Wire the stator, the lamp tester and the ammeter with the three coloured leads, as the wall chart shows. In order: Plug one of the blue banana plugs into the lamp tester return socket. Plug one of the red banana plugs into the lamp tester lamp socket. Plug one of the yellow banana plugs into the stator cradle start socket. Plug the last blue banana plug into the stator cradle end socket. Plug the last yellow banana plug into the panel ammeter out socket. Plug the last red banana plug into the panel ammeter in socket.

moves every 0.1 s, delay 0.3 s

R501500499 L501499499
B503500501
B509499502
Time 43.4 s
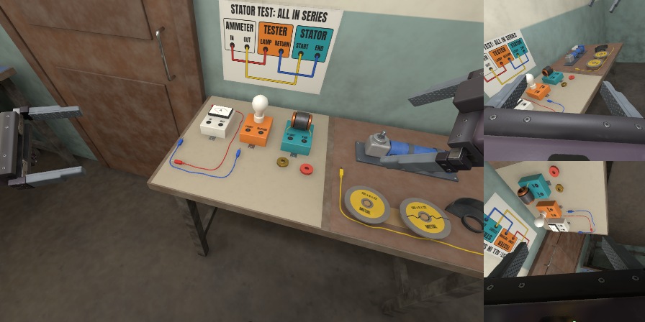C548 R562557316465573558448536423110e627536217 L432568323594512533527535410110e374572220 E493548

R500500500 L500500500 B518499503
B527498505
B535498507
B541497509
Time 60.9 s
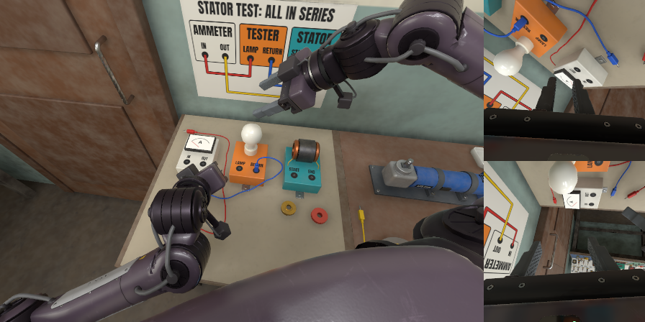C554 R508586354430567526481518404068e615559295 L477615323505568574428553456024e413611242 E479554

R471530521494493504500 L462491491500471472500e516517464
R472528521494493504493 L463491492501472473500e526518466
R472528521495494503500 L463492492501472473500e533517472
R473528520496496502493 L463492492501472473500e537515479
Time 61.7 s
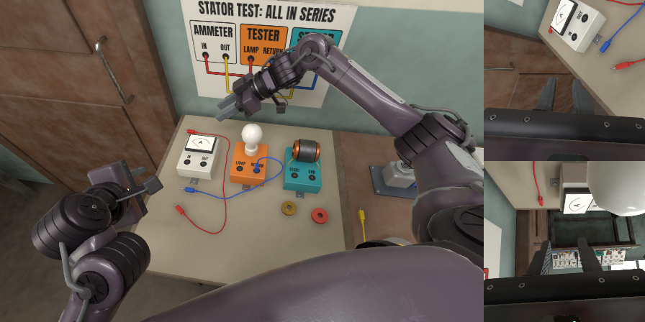C554 R484612373421561502498500400039e589578314 L445608317499566575537570439024e426622217 E479554

R475529518 L460492492503471470500e525502512
R478528516 L460492492503472471500e515500516
R482524513 L458492492503474473500e509499521
R487520509 L457492492503477477500e505498523
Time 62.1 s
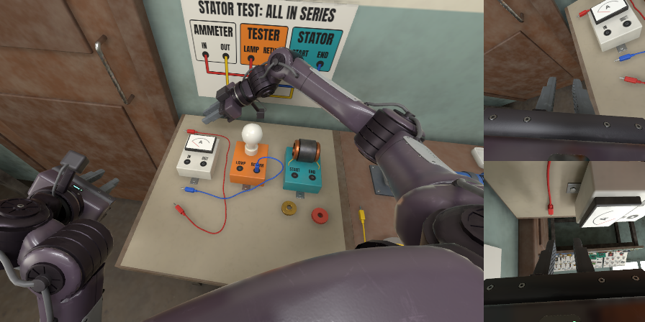C554 R472626382420561501499500400025e572580320 L427604314496565576585542468024e441625216 E479554

R492513505 L462493493502484484500e498497522
R496508502 L469494494501491491500e492497519
L478495495500496496500e492497514
L486496496500498498500e494498510
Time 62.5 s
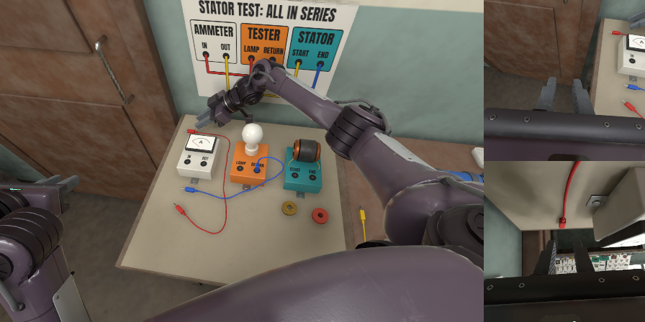C554 R464638388420561501499500400025e557580323 L407601310493564576600504506024e446624225 E479554

L493497498
R501499498
hold
hold
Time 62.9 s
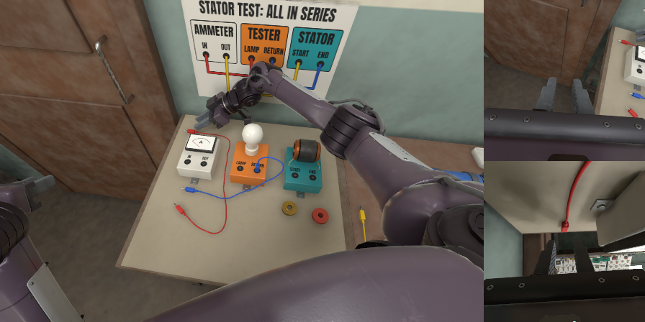C554 R464638389421561502498500400025e556580323 L400599309493564576599499510024e444623229 E479554

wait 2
R500498497 L501500499
R500498496
hold
R501499498 L501499498
hold
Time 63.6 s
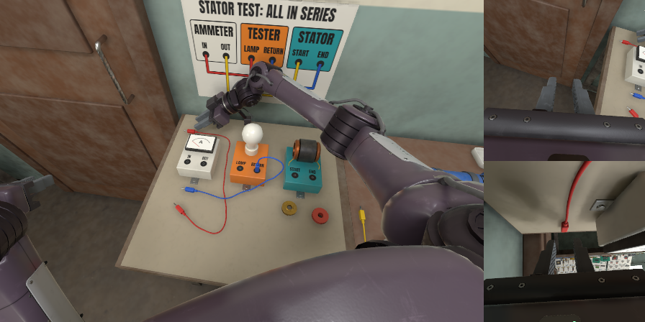C554 R464638388420561502498500400025e557580323 L400599309493564576599499510024e444623229 E479554

hold
R499500498
R497502498
R495505498
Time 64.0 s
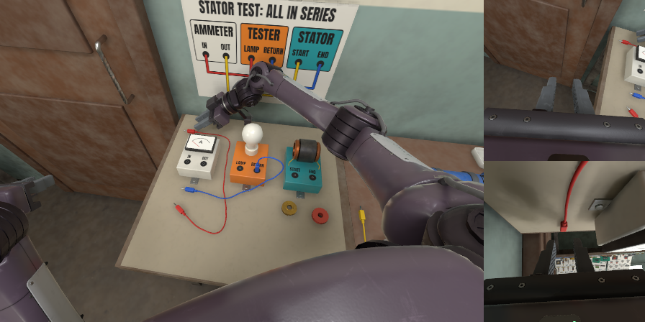C554 R464638388420561502498500400025e557580323 L400599309493564576599499510024e444623229 E479554

R493507499499499499500
R491509499
R491510498
R493510498
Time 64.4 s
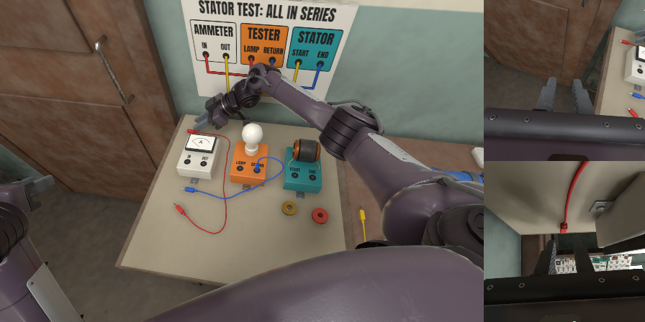C554 R462640388421561501498500400025e552580324 L400599309493564576599499510024e444623229 E479554

R494508498
R496506498
R499504498e494496500
Re498497501
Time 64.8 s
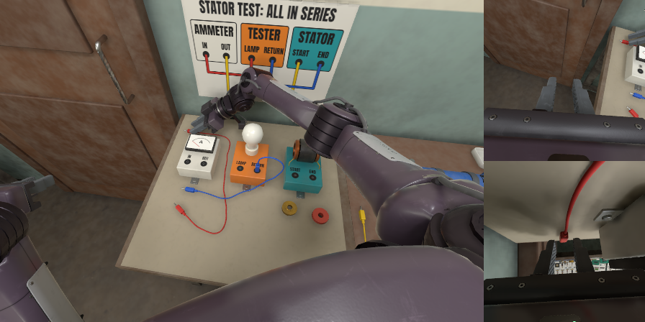C554 R459645388421561500499499400025e547579324 L400599309493564576599499510024e444623229 E479554

hold
hold
R500499497500500500475
hold
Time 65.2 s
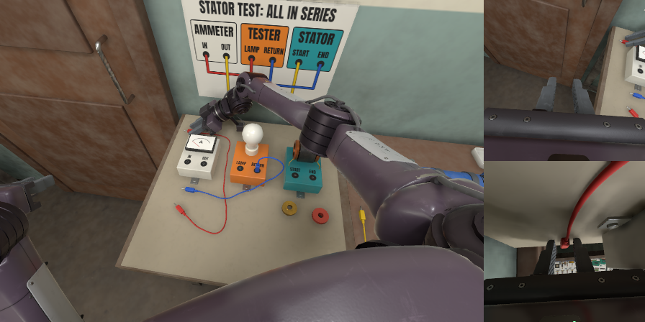C554 R458647389421561500499500400025e545578324 L400599309493564576599499510024e444623229 E479554

hold
hold
hold
hold
